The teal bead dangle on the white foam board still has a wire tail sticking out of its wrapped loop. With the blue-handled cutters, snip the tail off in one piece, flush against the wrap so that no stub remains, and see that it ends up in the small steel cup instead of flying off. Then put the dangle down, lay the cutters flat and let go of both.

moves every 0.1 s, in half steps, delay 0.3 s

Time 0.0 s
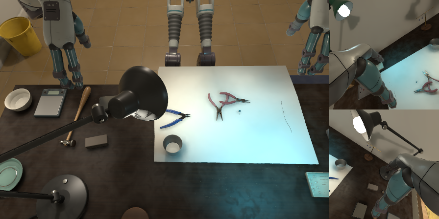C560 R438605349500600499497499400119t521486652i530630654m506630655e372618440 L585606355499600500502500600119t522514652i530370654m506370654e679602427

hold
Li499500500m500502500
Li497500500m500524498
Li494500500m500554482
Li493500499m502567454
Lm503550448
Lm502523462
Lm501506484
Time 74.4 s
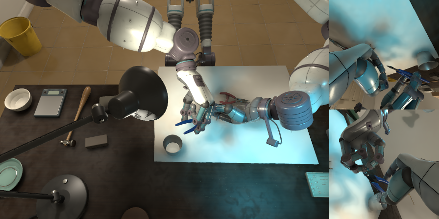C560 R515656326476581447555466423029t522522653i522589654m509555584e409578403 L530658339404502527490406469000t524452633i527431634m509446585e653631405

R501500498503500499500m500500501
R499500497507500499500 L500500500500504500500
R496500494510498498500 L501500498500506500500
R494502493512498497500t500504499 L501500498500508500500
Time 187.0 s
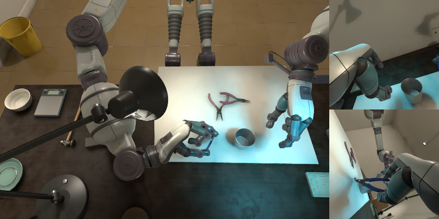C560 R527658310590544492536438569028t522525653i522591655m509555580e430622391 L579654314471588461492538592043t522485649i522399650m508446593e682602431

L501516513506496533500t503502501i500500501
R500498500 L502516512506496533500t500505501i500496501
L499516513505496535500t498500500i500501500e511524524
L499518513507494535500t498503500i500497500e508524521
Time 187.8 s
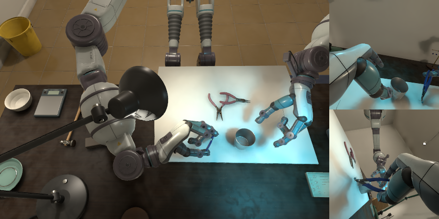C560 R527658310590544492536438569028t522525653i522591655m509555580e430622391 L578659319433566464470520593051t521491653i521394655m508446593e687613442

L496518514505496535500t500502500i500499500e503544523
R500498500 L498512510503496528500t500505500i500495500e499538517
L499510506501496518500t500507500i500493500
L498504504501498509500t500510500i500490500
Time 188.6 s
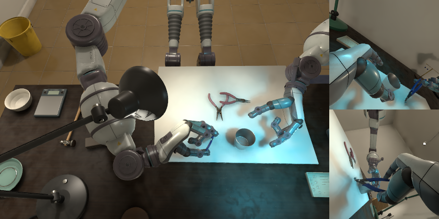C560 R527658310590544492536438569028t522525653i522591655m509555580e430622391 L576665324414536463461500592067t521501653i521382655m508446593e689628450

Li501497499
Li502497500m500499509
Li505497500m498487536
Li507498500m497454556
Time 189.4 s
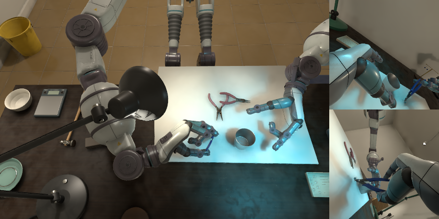C560 R527658310590544492536438569028t522525653i522591655m509555580e430622391 L576664324414536463461500592091t521514652i526370653m507434629e689628450

hold
hold
hold
Lm500499500
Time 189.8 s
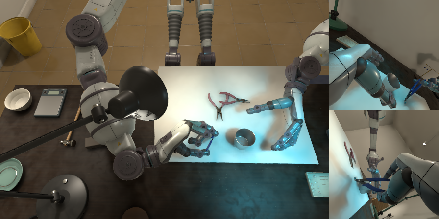C560 R527658310590544492536438569028t522525653i522591655m509555580e430622391 L576664324414536463461500592119t521514651i530370653m506375654e689628450

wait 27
L493506497t500497501i500502501m500503500
L483510493t500493502i500506501m500502500
L472516488i500507501m500505500
L467518486t500493501i500506500m500506500
L466518488t500494500i500505500
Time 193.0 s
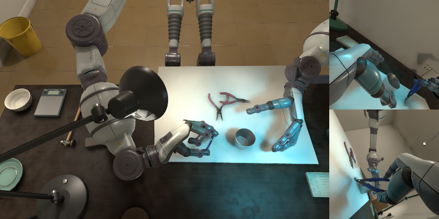C560 R527658310590544492536438569028t522525653i522591655m509555580e430622391 L576664324414536463461500592119t521514651i530370653m506370654e688628449

L470518489i500505500m500506500
L474514489t500496500i500506500m500505500
L476512490t500495500i500505500m500506500e485512480
L478510491t500495500i500505500m500505500e486510481
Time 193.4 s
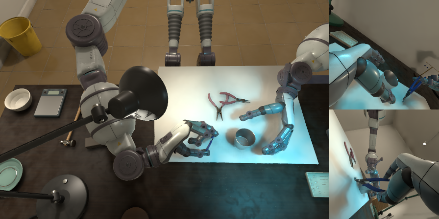C560 R527658310590544492536438569028t522525653i522591655m509555580e430622391 L570668321414536463461500592108t521506653i530378654m506376654e684633444

L482508492t500495500i500506500m500505500e487512484
L487508494t500495500i500505500m500505500e491510490
L491504496t500496500m500505500e492506492
L494502498t500499500m500501500e495502496
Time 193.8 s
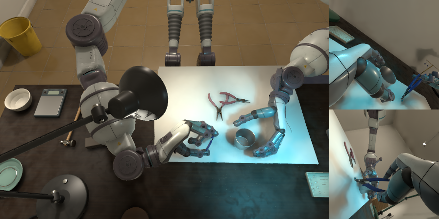C560 R527658310590544492536438569028t522525653i522591655m509555580e430622391 L564671318414536463461500592094t521499653i530386655m506383654e681636440

Lt500497500i500503500m500501500e498502499
Lt500499500i500501500m500501500
Lt500498500i500502500
Li500499500m500502500
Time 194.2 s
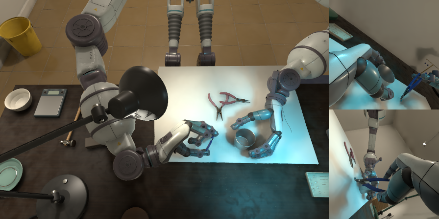C560 R527658310590544492536438569028t522525653i522591655m509555580e430622391 L561673317414536463461500592085t521495653i530390654m506388654e680638438

Lt500498500i500503500m500502500
Lt500494500i500507500m500506500
Lt500491500i500510500m500508500
Lt500489500i500511500m500511500
Lt500489500i500511500m500511500
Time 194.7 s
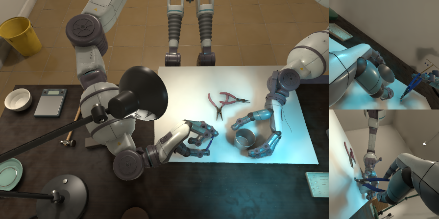C560 R527658310590544492536438569028t522525653i522591655m509555580e430622391 L561673317414536463461500592081t522493653i530392654m506390654e679638439

Lt500490500i500506500m500511500
Lt500502500i500501500m500502500
Lt500499500i500502500m500498500
Lt500495499i500504499
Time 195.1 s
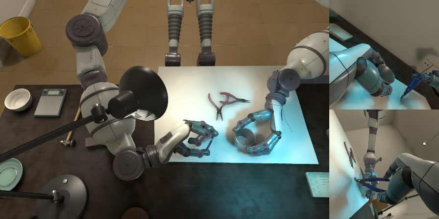C560 R527658310590544492536438569028t522525653i522591655m509555580e430622391 L561673317414536463461500592057t522481653i530405655m506403654e679638439

Lt500492499i500505499m500500499
hold
Lt501491499i500508499m500504499
hold
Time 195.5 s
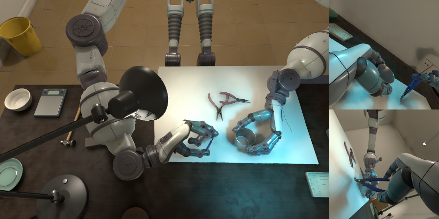C560 R527658310590544492536438569028t522525653i522591655m509555580e430622391 L561673317414536463461500592056t521481653i530406654m506403655e679638439

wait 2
L500494500m500502500
L499486502
R497498501 L497480501500502496500
R497498501499500497500 L496478500501504492500
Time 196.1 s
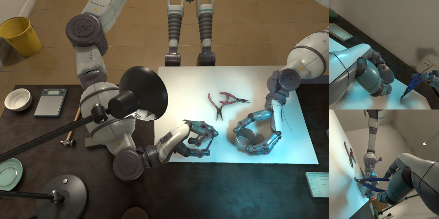C560 R527658310590544492536438569028t522525653i522591655m509555580e430622391 L561673317414536463461500592054t521480653i530406654m506405654e679638439

R497498501 L496484500503506482500
L494490499504510471500e504428471
R497498501499500497500 L492492499503512467500e498420464
L491492501503514467500
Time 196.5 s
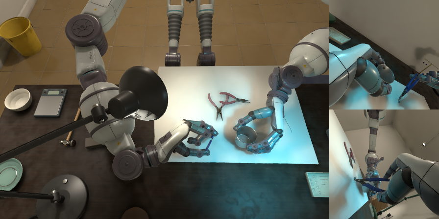C560 R527657310590543492536438570028t522525653i522591655m509555580e430622391 L561669318415540465462501593054t521480653i530406654m506405654e680634437

L490492502505514467500
R499498502498500499500 L493492501506512466500
R499498502499500497500 L491494501504512465500
R497498501499500497500 L488494502503514467500e481438468
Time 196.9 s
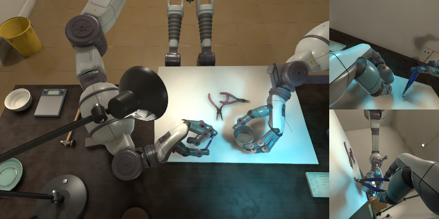C560 R526657310591542492535438570028t522525653i522591655m509555580e429623391 L559668318423558472470507595054t521480653i530406654m506405654e680619431

L488494502503514467500e476436466
R497500501499500497500 L491494501504512465500
L488494502506512466500
R497500501 L488496502505512467500
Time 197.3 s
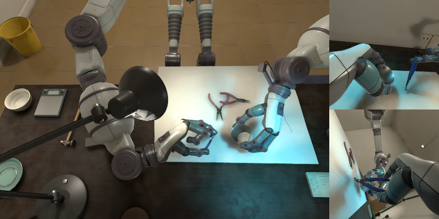C560 R526657310591540492534438571028t522525653i522591655m509555580e429623391 L558667319439577482483510598054t521480653i530406654m506405654e676606424

R498498499499500497500 L487498501503512467500
L484500502503512467500e461452464
R499498502 L481502503504512465500e456448461
R497498501499500497500 L481502503504512465500
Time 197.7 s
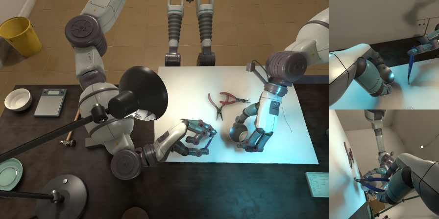C560 R526657310592539492533438571028t522525653i522591655m509555580e429623392 L556667319456589488493510599054t521480653i530406654m506405654e670595417

R497498501 L481504503505512467500
L480506502505512467500
R500498500498500499500 L480506502503514467500
R497498501499500497500 L479508504503512468500e441466464
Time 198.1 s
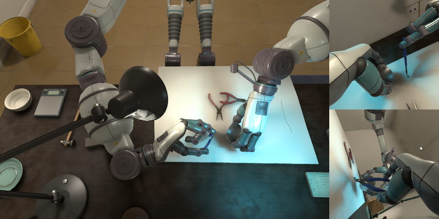C560 R525656311592537491532438571028t522525653i522591655m509555580e428624392 L553668320482598495506507600054t521480653i530406654m506405654e661586409

R497498501499500497500 L481508503503508477500
L486508503501504487500
R499502502 L492512503501502494500
L494506499
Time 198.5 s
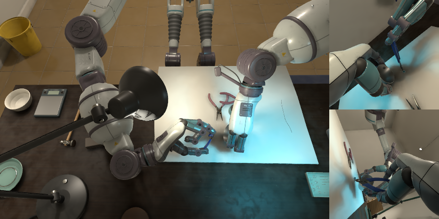C560 R525656311593536491531438572028t522525653i522591655m509555580e428624392 L550670321505600498516501599054t521480653i530406654m506405654e650579401

R498498499499500497500 L496502500
R500498500 Lt502491499
R500500500500500500500
hold
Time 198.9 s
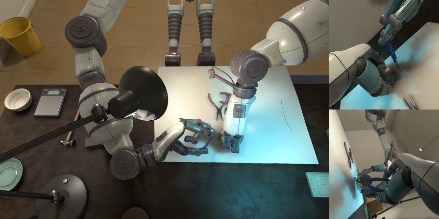C560 R525656311593536491531438572028t522525653i522591655m509555580e428624392 L548672321509600499517500599054t521480653i530406654m506405654e645578398

hold
hold
L498500499
L496502500499500497500
L493504501500500496500
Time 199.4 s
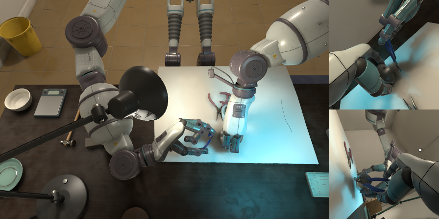C560 R525656311593535491530438572028t522525653i522591655m509555580e428625392 L548672321509600498517500599054t522480653i530406654m506405654e645578398

L491506501500500496500
L491504501
L490502502
L488500502
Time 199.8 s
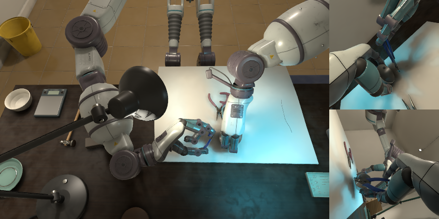C560 R525656311593535491530438572028t522525653i522591655m509555580e428625392 L547672321511599498517500599054t522480653i530406654m506405654e644578397

L488500502
L488500502
L491500501e487494494
L493500501
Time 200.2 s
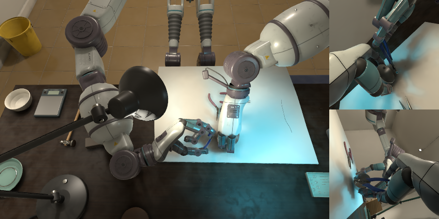C560 R525656311593535491530438572028t522525653i522591655m509555580e428625392 L545673321512599498517500599054t522480653i530406654m506405654e641578396

hold
R502498501 L497500501
hold
hold
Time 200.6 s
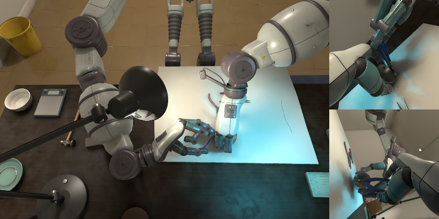C560 R525656311593535491530438572028t522525653i522591655m509555580e428625392 L543673322512599498517500599054t522480653i530406654m506405654e640578395

L497498501499498497500
L497498501499494497500
L499500502500490500500t500491499m500502499
L498500504501488503500
L501500503500490500500
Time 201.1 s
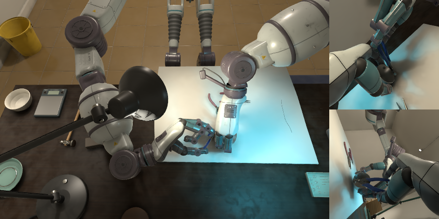C560 R525656311593535491530438572028t522525653i522591655m509555580e428625392 L543673322511599498516500599054t522480653i530406654m506405654e639578395

L501500503500494500500
L499500502500496500500
hold
hold
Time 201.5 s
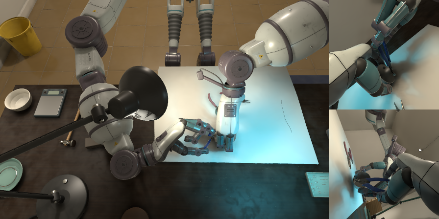C560 R525656311593535491530438572028t522525653i522591655m509555580e428625392 L543673322510599499509500600054t522480653i530406654m506405654e639578394

hold
Rt502511498i501490498
Rt502513498i501488498
Rt502514498i501487498m500500499
hold
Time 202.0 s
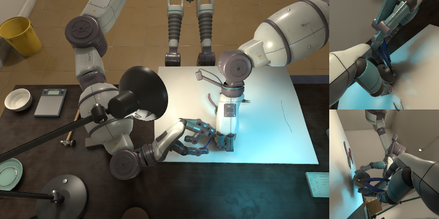C560 R525656311593535491530438572028t522525653i522591655m509555580e428625392 L543673322510599499506500600054t522480653i530406654m506405654e638578394

hold
Rt501516497i502485497
Ri502484497
hold
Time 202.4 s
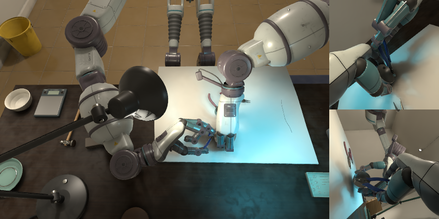C560 R525656311593535491530438572027t523526653i522591655m509555579e428625392 L543673322510599499506500600054t522480653i530406654m506405654e638578394

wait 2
Rt501519496i503481496
Rt501520496
hold
Rt499510498i501491498m500501499
Rt499506499i501494499
Rt498488504i498511504m500499514
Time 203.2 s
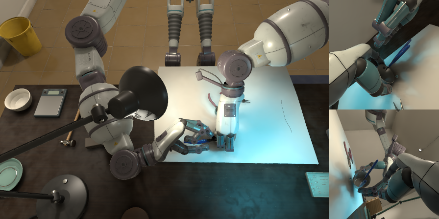C560 R525656311593535491530438572004t524541651i524575652m509555579e428625392 L543673322510599499506500600054t522480653i530406654m506405654e638578394

Rt498491504i498509504
Rt499495503i499506503
Rt499504501i500498501
Rt500507500i501495500
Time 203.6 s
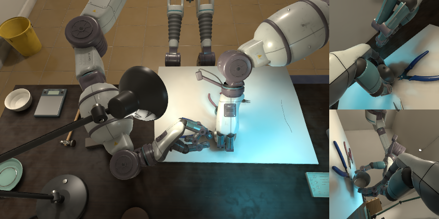C560 R525656311593535491530438572003t522542652i524575653m509554585e428625392 L543673322510599499506500600054t522480653i530406654m506405653e638578394

Rt500507500i501495500
Rt500506500i500494500
Rt500505500i500495500
Rt500505500i500495500
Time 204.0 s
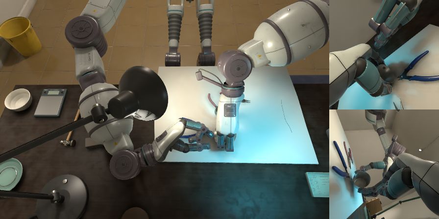C560 R525656311593535491530438572002t521542654i524576655m509554593e428625392 L543673322510599499506500600054t522480653i530406654m506405653e638578394

Rt500505500i501494500
Ri501495500
Rt500506498i501494498
Rt501511496i502489496m500500496
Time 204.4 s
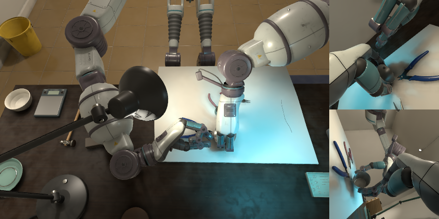C560 R525656311593535491530438572000t521549654i524570655m509554593e428625392 L543673322510599499506500600054t522480653i530406654m506405653e638578394

Rt501506498i501494498
Rt500504499i500496499m500499496
R496500500m500500496
R482498501500502500500m500500496 L504496500
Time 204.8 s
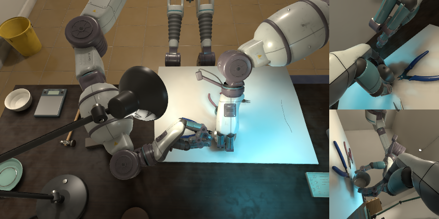C560 R525656311593535491530438572000t521551653i525567655m509554592e428625392 L543673322510599499506500600054t522480653i530406654m506405653e638578394

R469498502500506500500i501496499 L507492499
R467496497499514502500t501503498 L509488499
R477496492500522504500i501497499 L512488498498500504500
R496494489500528504500 L517488496498496514500
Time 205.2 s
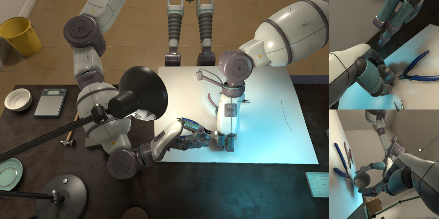C560 R522655311593535490531438572000t521551654i525567655m509554586e427625393 L543672322510599499506500600054t522480653i530406654m506405653e639578394

R512494488502532505500t500504499 L523490497498492525500
R523490488507532505500t500504499 L523492497496490529500
R525484491510530502500t500503499i500498499m500500501 L523494497496490531500e557526535
R527482494513528499500t500493501i499507501m500500503 L520494498496492531500e552526535
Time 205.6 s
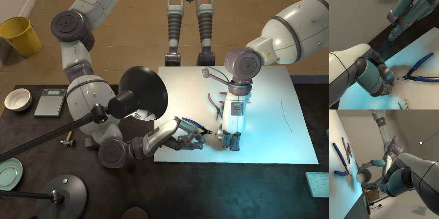C560 R519655309590537477543439566000t521550653i525567655m509554585e416623398 L546670322506600498505501600054t522480653i530406654m506405653e643579397

R528482497519528497500t500481501i497522502m500500506 L520492498496492531500e555532539
R528482497520526498500t501479500i497524500m500500507 L523494497496490531500e553532540
R527482498521524496500t500478500i498520499 L524494495496490531500e547534538
R525484502523524497500t500487499e480494511 L520496498496490531500e544534539
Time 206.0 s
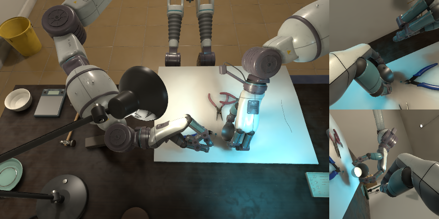C560 R524652306581543459559435548000t521548653i525570655m509554587e408622403 L550668321481598495497505600054t522480653i530406654m506405653e655584404

R523492503525524498500i499504499e483494510 L520500500496490531500e542540540
R523480501524522495500e487492510 L519492495495492533500e539536541
R523494508526522496500t500499500i500499500e490502509 L520504498496492531500e536542537
R521494507524522495500i500499500e490500509 L519504495496490531500e533542536
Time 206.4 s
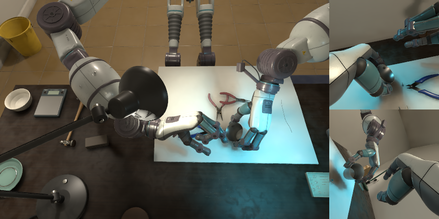C560 R529649305573549453564427524029t521524653i522593655m509554593e403621406 L554667320460591489488507599054t522480653i530406654m506405653e666592412

R517498507524520495500e491502507 L517506496496490531500e526544535
R514498508525520498500t500501500e492504508 L519504497495490533500
R516498509525520498500e492504508 L519504497495490533500
R515500511526520496500 L519504497496490531500
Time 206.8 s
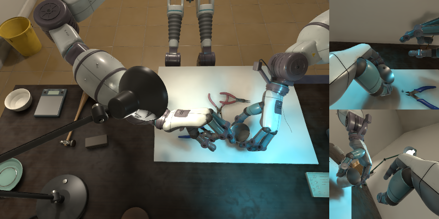C560 R534647306567556451564423499030t521523653i522593655m509554593e401619407 L557666319441579483480506598054t522480653i530406654m506405653e673600420

R511504511526520496500 L517506496496490531500
R507506509525520498500 L515506496496492531500
R506508511522518499500 L516506498496492529500
R506508511524518499500 L512504497496492524500
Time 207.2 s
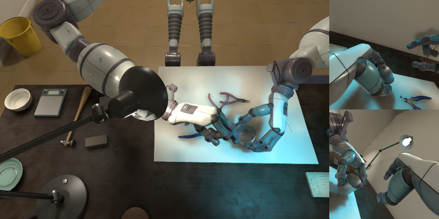C560 R537647308561564454560424474030t521524653i522593655m509554593e400619408 L560666318426563476471504596054t522480653i530406654m506405653e679610428

R505512513526520500500 L510502498497494516500
R503512514526522500500
R501514513524522499500 L500500500
R499514513524520499500
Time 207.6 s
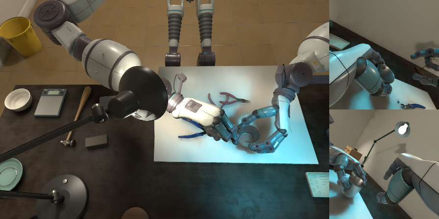C560 R538649310557571458555430455030t521524653i522593655m509554593e399621409 L563667317418549470466501594054t522480653i530406654m506405653e681621434

R497516512523520501500 L500502500499500502500
R497518512523522503500
R493520512523524503500
R488522508523524503500e506502496
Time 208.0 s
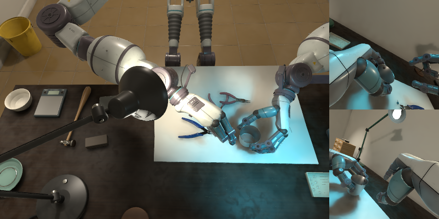C560 R537653314550579465544442432030t521524653i522593655m509554593e400624410 L563666317417546469465500594054t522480653i530406654m506405653e682623435

R481522503523524503500e508496492
R480522500520524504500e508496492
R479522498519524506500
R477522497519524506500
